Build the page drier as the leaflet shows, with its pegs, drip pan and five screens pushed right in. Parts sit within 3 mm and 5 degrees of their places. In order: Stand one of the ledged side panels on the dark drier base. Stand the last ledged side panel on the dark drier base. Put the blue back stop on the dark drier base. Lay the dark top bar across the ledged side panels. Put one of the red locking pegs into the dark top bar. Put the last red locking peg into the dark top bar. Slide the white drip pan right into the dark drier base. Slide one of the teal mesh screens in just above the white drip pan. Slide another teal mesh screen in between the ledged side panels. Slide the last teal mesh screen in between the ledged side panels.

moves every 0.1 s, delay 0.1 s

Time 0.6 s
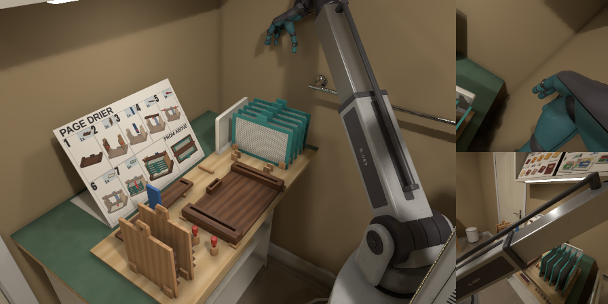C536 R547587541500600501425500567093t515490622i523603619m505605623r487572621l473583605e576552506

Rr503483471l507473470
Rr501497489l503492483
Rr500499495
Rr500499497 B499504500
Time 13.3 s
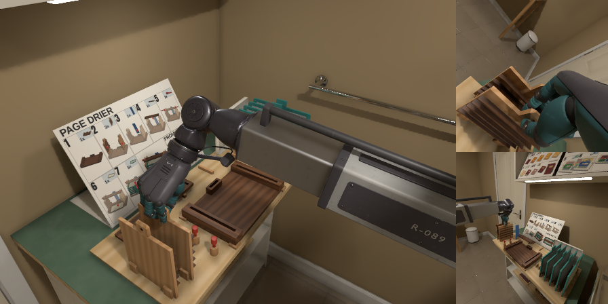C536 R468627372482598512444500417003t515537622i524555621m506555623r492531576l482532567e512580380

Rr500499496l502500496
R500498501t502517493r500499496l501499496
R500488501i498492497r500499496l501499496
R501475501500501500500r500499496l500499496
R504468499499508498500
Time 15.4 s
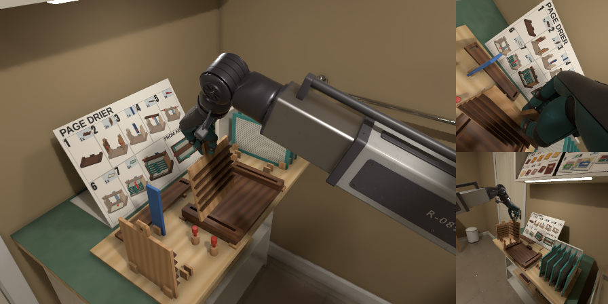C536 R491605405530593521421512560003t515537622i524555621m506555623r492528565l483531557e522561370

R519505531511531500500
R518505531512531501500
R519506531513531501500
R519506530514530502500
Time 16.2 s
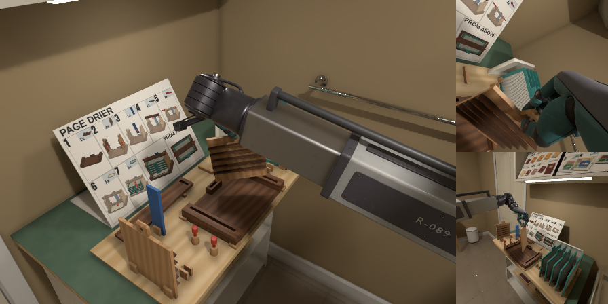C536 R508609430541589521501477597003t515537622i524555621m506555623r492528565l483531557e511575382

R518508524516529502500m500490495r500500498
R514510519516526501500
R511513514515524500500
R507514509511517500500
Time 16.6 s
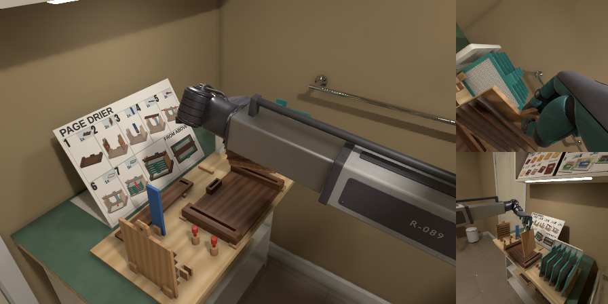C536 R514612439546585524538457582003t515537621i524555621m507555623r492528564l483531557e504584391

R503514505506509500500
R501510502
R500504501500500499500
hold
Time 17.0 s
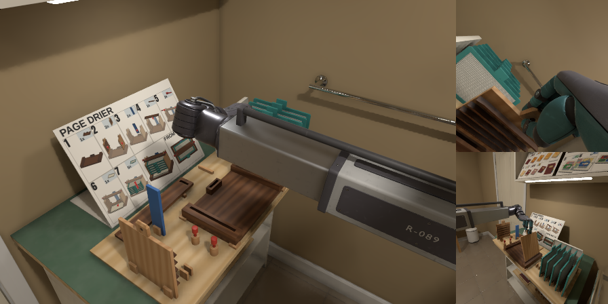C536 R516617441549584525548451573003t515537621i524555621m507555623r492528564l483531557e502590393

hold
hold
R500500501500501499500
R500501501500502498500
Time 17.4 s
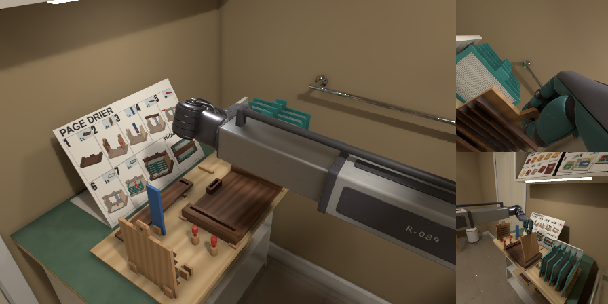C536 R516617441549584524547451573003t515537621i524555621m507555623r492528564l483531557e502590393

R499501502500502497500
R499501502500502497500
hold
R500501501501501498500
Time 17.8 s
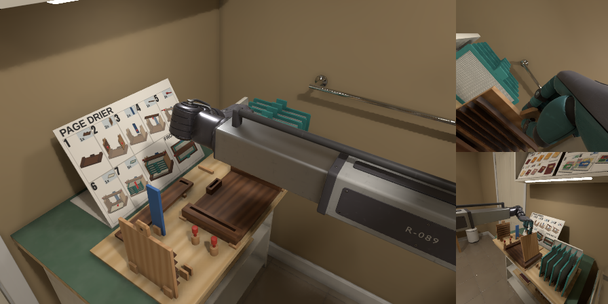C536 R515617441553582523548449572003t515537621i524555621m507555623r492528564l483531557e500591394

R500500501
Rt503517493i498493498m498489494
hold
hold
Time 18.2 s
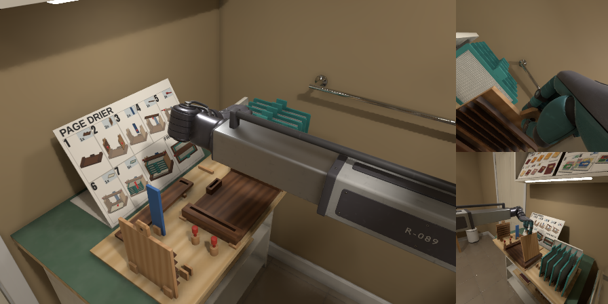C536 R515618441554581523547448571003t515537621i524555621m507555623r492528564l483531557e499592394

hold
R499501500
R498502499499500499500
R497504498
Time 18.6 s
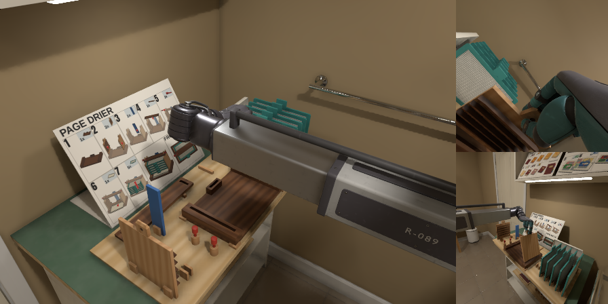C536 R515618441554581523547448571003t515537621i523555621m505555623r492528564l483531557e499592394

R496505497500499499500
R497504497
R498503498
R499503501499500499500
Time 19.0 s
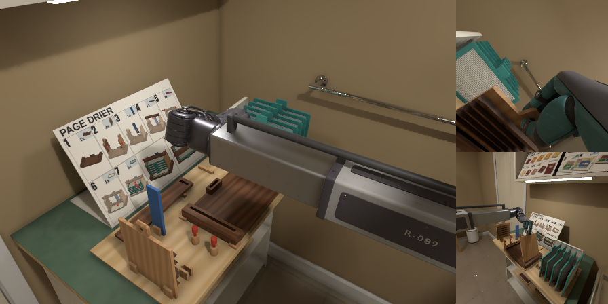C536 R514620439555580524546447572003t515537621i523555621m505555623r492528564l483531557e498594393

R499504503
hold
R500502502
hold
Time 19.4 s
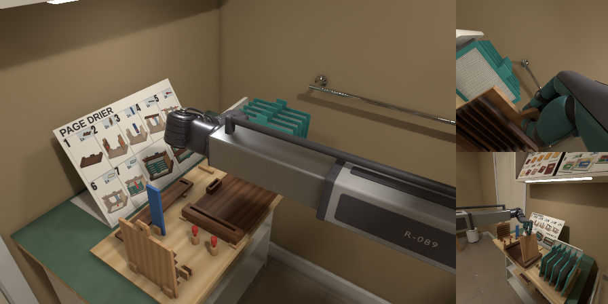C536 R513621440556580523546448572003t514537621i523555621m505555623r492528564l483531557e497595393

hold
R500500501
R500498501
R500499500
R499500499
R498501497500499500500
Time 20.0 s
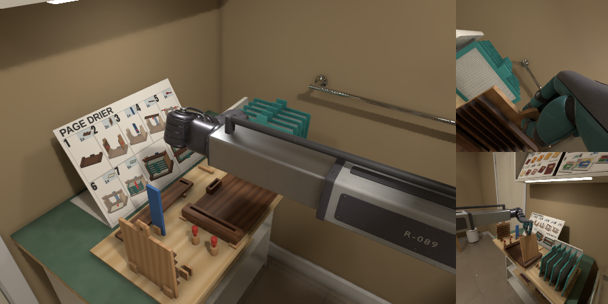C536 R513621439556580523546448572003t515537621i523555621m505555623r492528564l483531557e497595393

hold
R502499504496499502500
R507496510492500505500
R512493517488500509500
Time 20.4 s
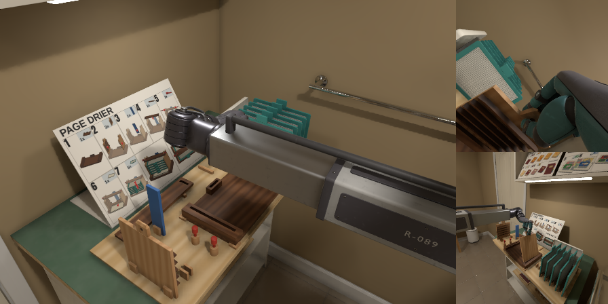C536 R514621440553583519546453575003t515537622i523555621m505555623r492528564l483531557e499592395

R514492521486500511500
R516493523484500512500
R516495523483500512500
R515497522484500512500
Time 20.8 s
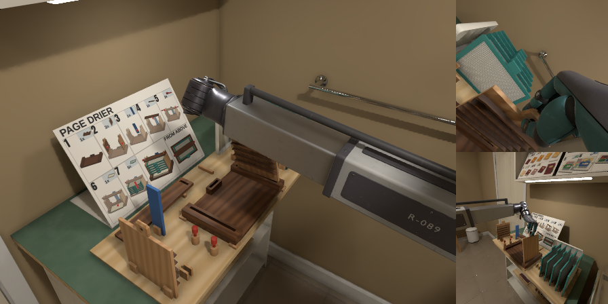C536 R519618448538592499552479583003t515537622i523555621m505554623r492528564l483531557e508580408

R513498520485500510500t501517493i499493498m500490495
R511499516489500508500
R508499511492500505500
R504499505496500503500
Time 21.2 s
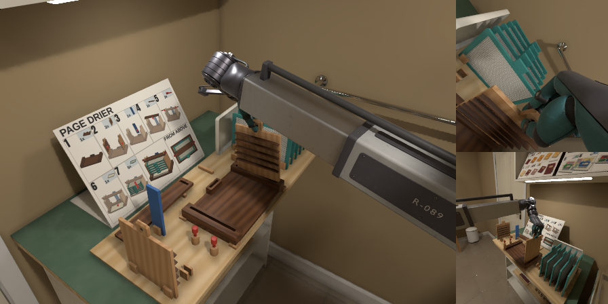C536 R524618454527595483553500585003t515536622i523555621m506554622r492528564l483531557e516574420

hold
hold
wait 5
R499500501
R498500502
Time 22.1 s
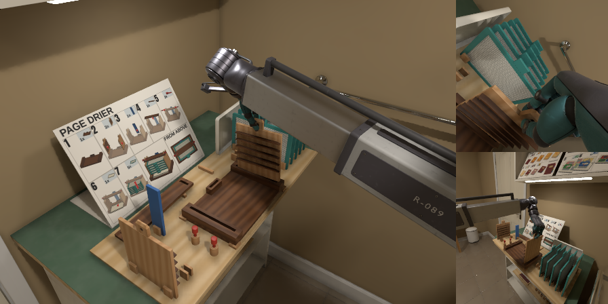C536 R524618454526595482553501585003t515536622i523555621m506554622r492528564l483531557e517573421

R497501503501501501500
hold
R500501501501500502500
R502501499501500503500
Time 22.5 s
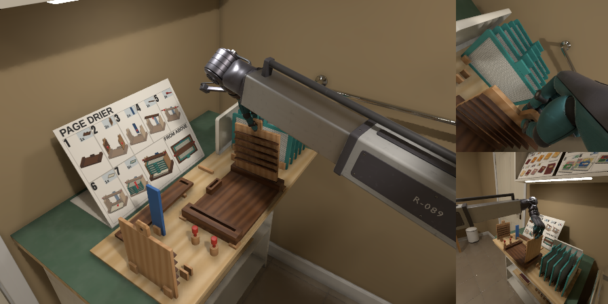C536 R523619455525595483554501584003t515536622i523554621m507554622r492528564l483531557e517574421

R504501498502500503500
R504502498502500502500
R504502498501500502500
R503503498501500502500
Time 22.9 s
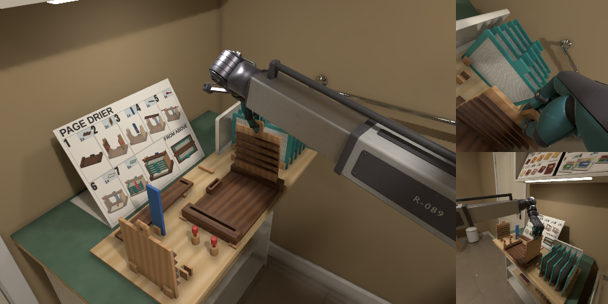C536 R524620454522597485554501584003t515536622i523554621m507554622r492528564l483531557e520574419

R502504499
R501505500
R500505501
R500505501
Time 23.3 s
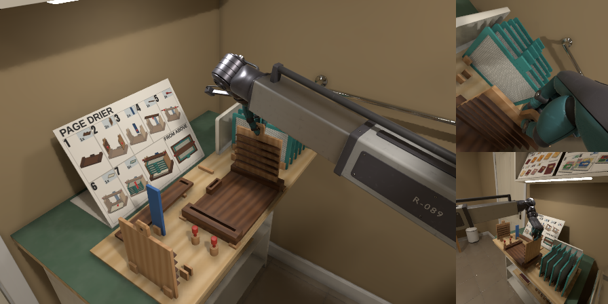C536 R525622454520597486554501584003t515536622i523554621m507554622r492528564l483531557e521576418

R501505500i499494498
R501505500
R501504500
hold
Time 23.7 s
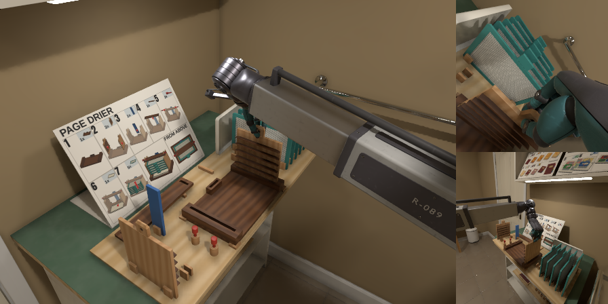C536 R525624453520597486554501584003t515536622i524554621m507554622r492528564l483531557e521578418

hold
R500500501
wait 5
Rt501510496i499497499m499494497r500500499
Rt500501500i500499500m500499500r500500499
Rt500499500i500501500m500501500r499500500
Rr499500500
Rt500500499i500501500m500501499r500500499
Rt500500499i500501501m500501500r500500499
Rt500496500i500505501m500505500
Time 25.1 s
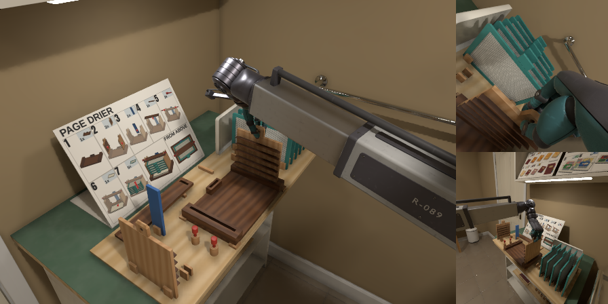C536 R525624454520597486554501584007t515534622i524556621m506556622r492528565l483531557e521578418

Rt500492500i500511501m500510500r500500504l500500506
Ri500510501m500510500r499502509l500500505
Rt500496500l500501510
Rt501500500r500501504l500501505
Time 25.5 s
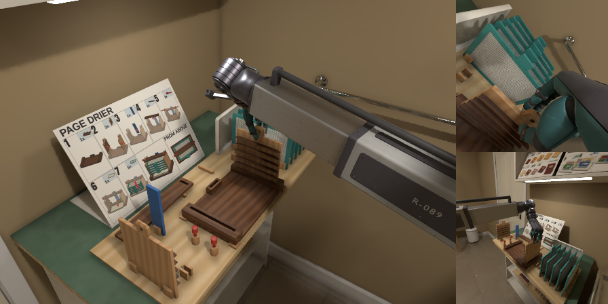C536 R525624454521597486554501584024t515527622i524566623m507566623r492530572l483531562e521578418

Rt500501500r500501503l499501505
R500494500r500501503l499501504
R500481500l500501502
R498470498501500501500r500501503l500501502
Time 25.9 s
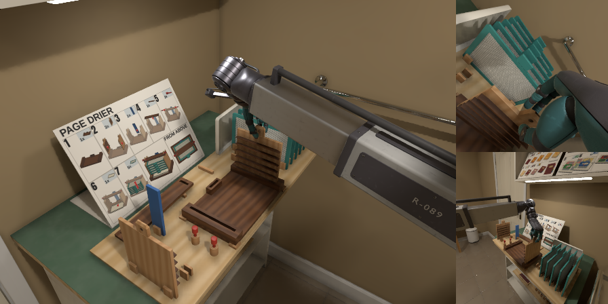C536 R525620453521597486554501584024t515528622i524567623m507567623r492531576l482532568e521575418

R494465492503501502500l500500502
R485470479505502503500l500500503
R473479461505502505500
R463489449505501507500
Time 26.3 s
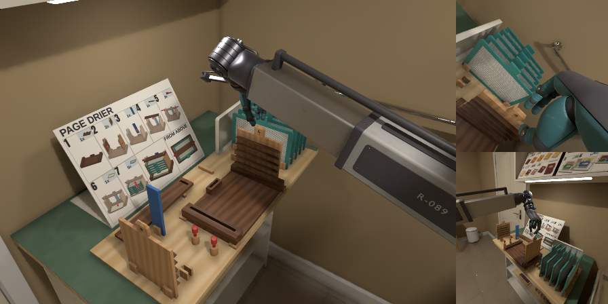C536 R519608445516598492555498583024t515528622i524567623m507567623r492531578l482532570e517565408

R460497444504501507500
R460502443503501507500i500501500m500501500
R459504443503500507500
R459504444503500507500
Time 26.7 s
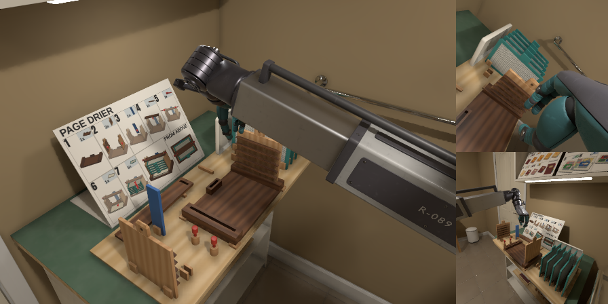C536 R502608421506600498556499583025t515528622i524568623m507568623r492532578l482532570e508564385

R460503444503500507500
R461503443503500508500t500499500
R461504443503500508500
R461504443503499507500
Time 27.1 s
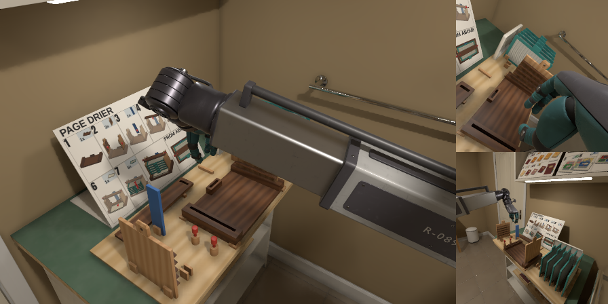C536 R485609397495600504556500583025t515527622i524568623m507568623r492532578l482532570e498565363

R461504443503499507500
R461505442503499508500
R462506443504499508500
R466509448504500507500
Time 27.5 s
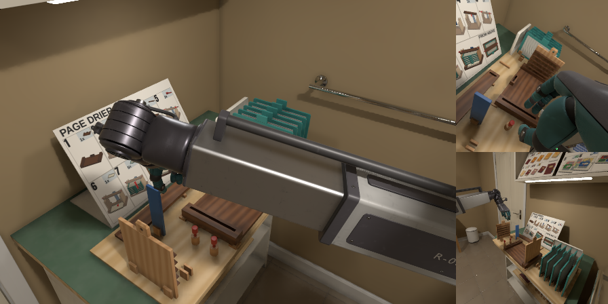C536 R470611376486599509555501583026t515527622i524568623m507568623r492532578l482532570e491567345

R473514460504500506500
R482515474503500505500
R492509489
R499502498500500501500
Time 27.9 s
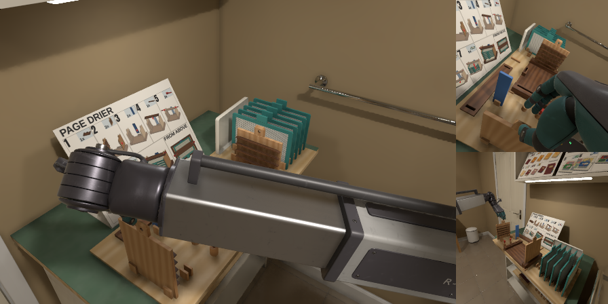C536 R460616361478597515555500583026t515527622i524568623m507568623r492532578l482532570e483573327

hold
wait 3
R499500502
hold
hold
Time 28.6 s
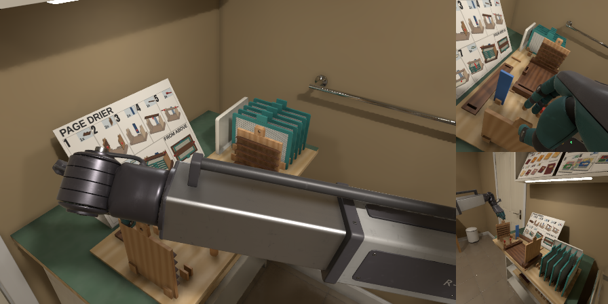C536 R460616361478597515555500583026t515527622i524568623m507568623r492532578l482532570e483573327

R500500502
hold
R500501502
R502509501
R503519501
R502525501
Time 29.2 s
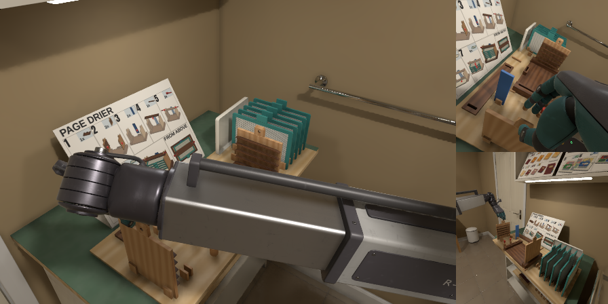C536 R460618361478597515555500583026t515527622i524568623m507568623r492532578l482532570e484576327

R501524501
R501516501
R500506501
hold
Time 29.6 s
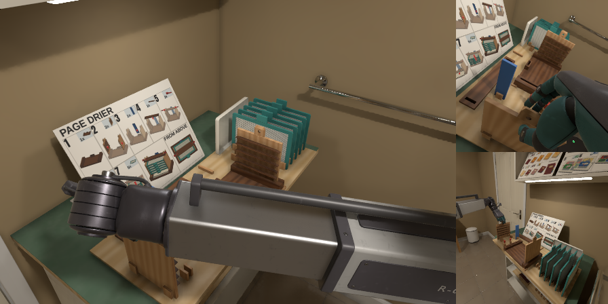C536 R461626361478597515555500583026t515527622i524568623m507568623r492532578l482532570e484582327

Rt500501500m500499500
Rt500504500i500496500m500496500
hold
Rt500504500i500496500m500496500
Rt500504500i500496500m500496500
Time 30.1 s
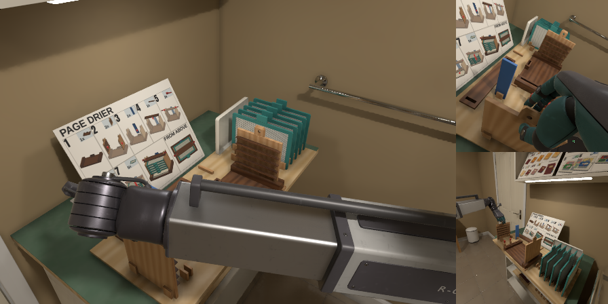C536 R461627361478597515555500583019t515530622i524565623m507565623r492532578l482532570e484582327

Ri500496499m500496500
Rt500503500i500496499m500496500
Rt500503500m500496500
Rt500504500m500496500
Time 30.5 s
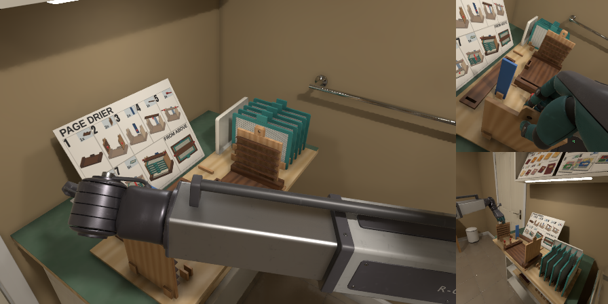C536 R461626361478597515555500583012t515533622i524560622m507560623r492532578l482532570e484582327

Rm500495500
Rt500504500m500495500
Rt500499500m500501500
Rm500501500
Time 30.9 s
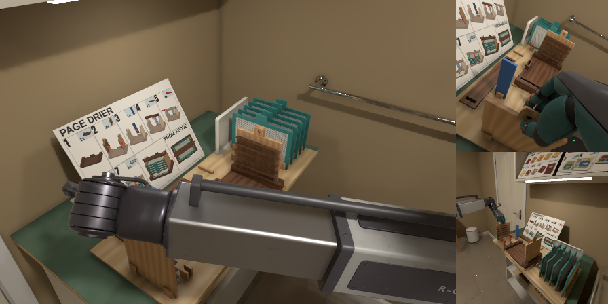C536 R461626361478597515555500583008t515536622i524560622m507557623r492532578l482532570e484582327

Rt501506498i499503501m499496498r500500499
Rt501513496i499499500m499491497r500499496l501500497
Rt502519492i499495498m499488495l502499496
Rt502517493i499494498r500499496
R501499501m499487494r500499496l502499496
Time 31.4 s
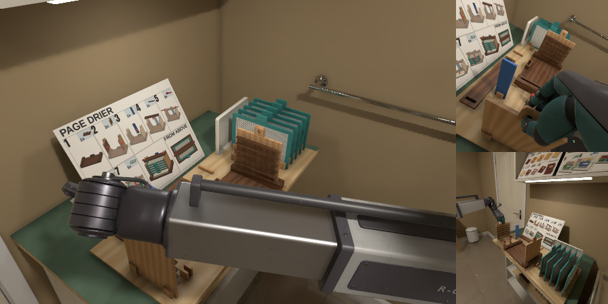C536 R461626361478597515555500583003t515539621i523558622m506557624r492531575l483532567e484582327

R500488501r500499496l501499496
R501476502r500499496
R508469508498501500500r500499496l501499496
R517469516495501500500r500499496l501500496
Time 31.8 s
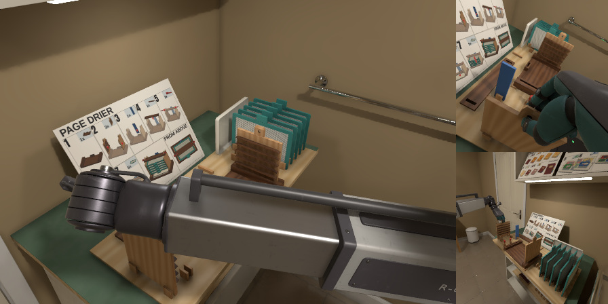C536 R461622361478597515555500583003t515539621i523558621m507557624r492530572l483530563e484578327

R527473526493502501500
R534478533492502501500t500515493m499490495r500499496
R538482539489502502500i500495499r500499496l500501498
R537485541487501504500
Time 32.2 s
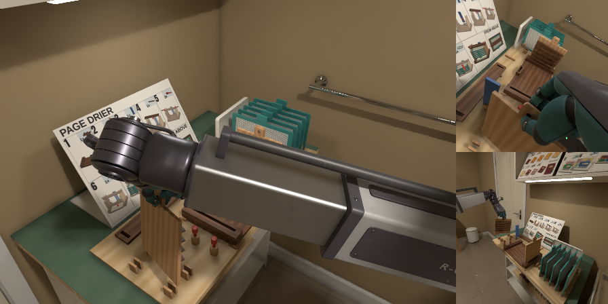C536 R471611370478597506557508582003t517539621i523560622m506555623r492529568l484530559e493567338

R535488545489500506500
R532492547491500506500t498515494r500500497
R529497549492500506500
R527504550491500507500
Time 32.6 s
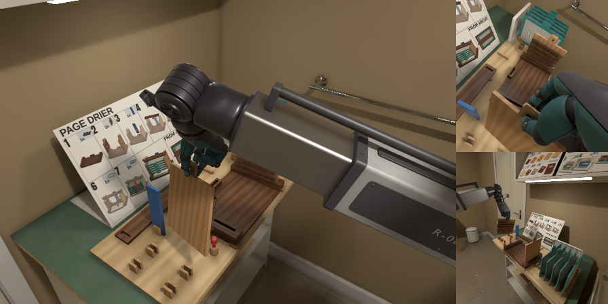C536 R487606390470595489556527578003t516539621i523559622m506555623r492528565l483531557e513559365

R526509551491499507500
R525513550490499507500
R521516544491499506500
R517517536491499506500
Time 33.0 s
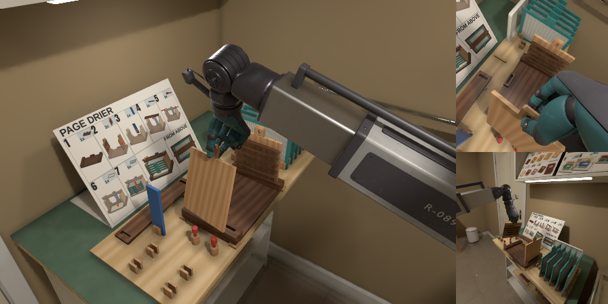C536 R497610409461589476551543574003t516538622i523558622m506555623r492528565l483531557e526562388

R510516522494499504500
R504514509
R501508502
R500502500
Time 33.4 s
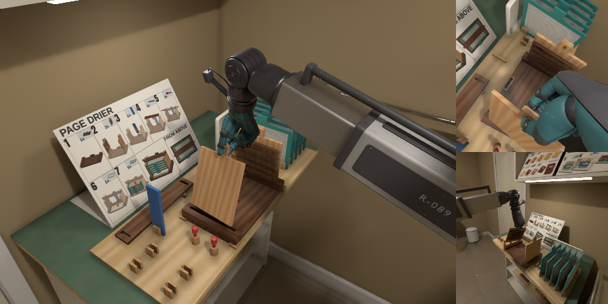C536 R500616417457585469548550572003t516538622i523558622m506555623r492528565l483531557e530566395

hold
R500500501499500500500
hold
hold
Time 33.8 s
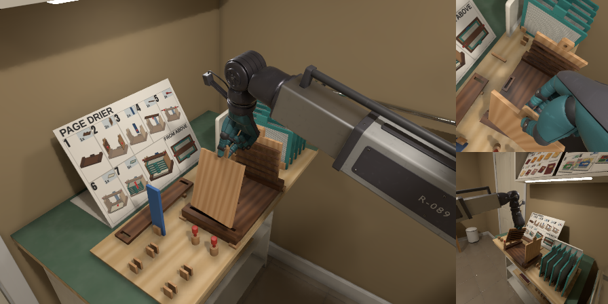C536 R500617417457585469548550572003t516538622i523558622m506555623r492528565l483531557e530567395

hold
hold
R500499500
hold
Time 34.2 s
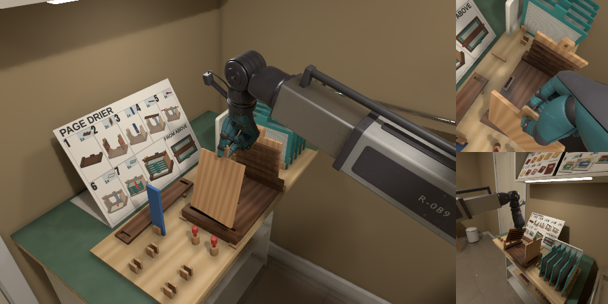C536 R500617417457585469548551571003t516538622i523558622m506555623r492528565l483531557e530567395

hold
hold
R500500501500499501500
R501500501500497501500
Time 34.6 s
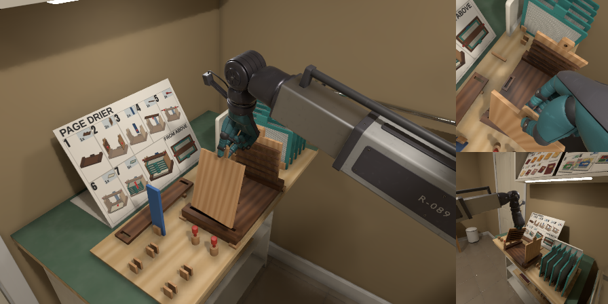C536 R500617416457585469548551571003t516538622i523558622m506555623r492528565l483531557e530567395

R501501501501494501500t498516493i499497499r499501498
R501501502502492502500
R501501502502491503500
R501501502501491503500
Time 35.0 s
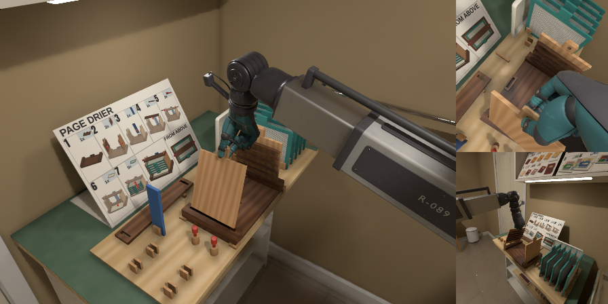C536 R500617416458585467542550576003t515538622i523558622m506555623r492528564l483531557e531567394

R501501502501493502500
R500501502501495501500
R500500501
hold
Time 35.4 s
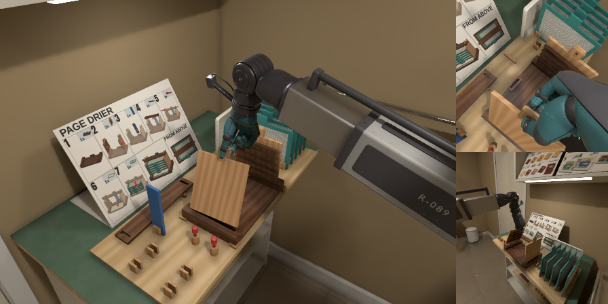C536 R500618417459584465532550581004t515538622i523558622m506556623r492529564l483531557e533568395

hold
R501501501
R501502502
R501503503499501500500
